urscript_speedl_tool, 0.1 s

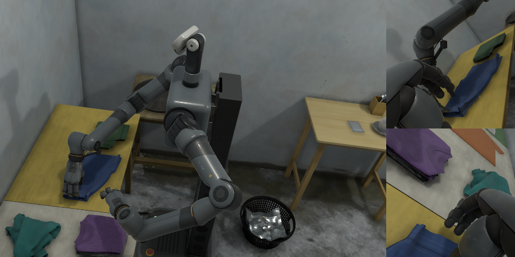R -351 1326 1073, 1 100 6, -14 6 -99, 45, tips 17 16 123, 26 78 125, 6 78 125, -15 78 121. L -165 1230 925, -22 91 36, 48 42 -77, 80, tips 17 2 123, 28 -95 125, 6 -95 125, -17 -95 121. Base. Camera 1384, 8 65 76, 99 -12 0

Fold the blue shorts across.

speedl(in_tool([-0.006, 0.015, 0.034, 0.00, 0.00, 0.00]), a=5) # right
rq_move(134) # right
set_thumb([0.000, 0.000, 0.000]) # right
set_index([0.000, 0.000, 0.000]) # right
set_middle([0.000, 0.000, 0.000]) # right
set_ring([0.000, 0.000, 0.000]) # right
speedl(in_tool([0.000, 0.000, 0.000, 0.00, 0.00, 0.00]), a=5) # left
rq_move(42) # left
set_thumb([0.000, 0.000, 0.000]) # left
set_index([0.000, 0.000, 0.000]) # left
set_middle([0.000, 0.000, 0.000]) # left
set_ring([0.000, 0.000, 0.000]) # left
set_base([0.000, 0.000, 0.00])
